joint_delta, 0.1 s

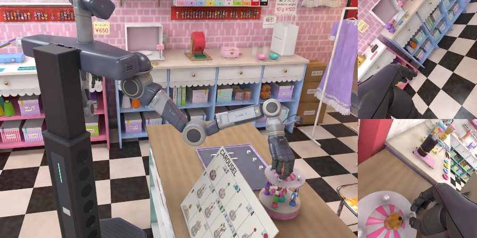R joints 77 60 -12 52 -23 -95 61, 175 -796 190, 0 0 -100, -71 -70 0, 10, tips 15 34 125, 24 59 126, 7 59 125, -10 40 66, -21 39 59. L joints 21 27 11 122 1 -112 -9, 411 368 218, 0 0 -100, -92 -39 1, 96, tips 15 12 123, 21 -106 124, 4 -106 125, -13 -107 122, -28 -104 102. Torso joints 616. Base. Camera -817 -964 858, 76 47 -44, 54 -84 3

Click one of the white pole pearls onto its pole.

R500500500500500500500490t500505500i500494500m500494500r500500500l500500500 B500500500
